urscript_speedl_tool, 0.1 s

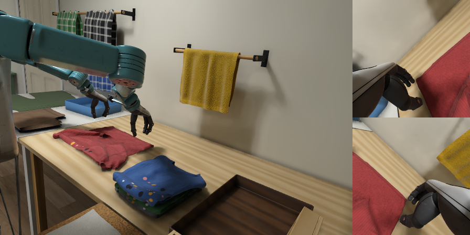R -126 374 996, -1 100 0, 68 1 73, 42, tips 15 19 124, 22 75 125, 4 75 125. L -364 375 1203, -1 100 -1, -65 -1 -76, 42, tips 15 -19 125, 21 -75 125, 4 -75 125. Base. Camera 462, 2 28 96, 100 -8 0

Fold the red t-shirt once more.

speedl(in_tool([0.028, 0.100, 0.069, -0.02, 0.02, 0.15]), a=5) # right
rq_move(144) # right
set_thumb([0.000, 0.000, 0.000]) # right
set_index([0.000, 0.000, 0.000]) # right
set_middle([0.000, 0.000, 0.000]) # right
speedl(in_tool([0.021, -0.108, 0.069, 0.02, 0.02, -0.03]), a=5) # left
rq_move(144) # left
set_thumb([0.000, 0.000, 0.000]) # left
set_index([0.000, 0.000, 0.000]) # left
set_middle([0.000, 0.000, 0.000]) # left
set_base([0.000, 0.000, 0.00])
